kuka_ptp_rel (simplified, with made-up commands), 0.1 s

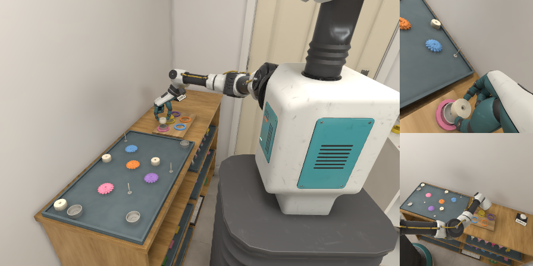R joints 11 68 61 97 -62 -49, 400 -650 86, 2 6 -100, 97 26 3, 20, tips 15 22 124, 15 70 126, 7 45 66, -10 42 59, -22 41 54. Torso joints 358. Base. Camera 234 415 650, -3 -85 -52, -100 1 4

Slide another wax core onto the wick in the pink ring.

PTP_REL {A1 0.60, A2 -0.95, A3 -1.01, A4 -0.69, A5 -0.04, A6 -0.87}
GRIP(4.8)
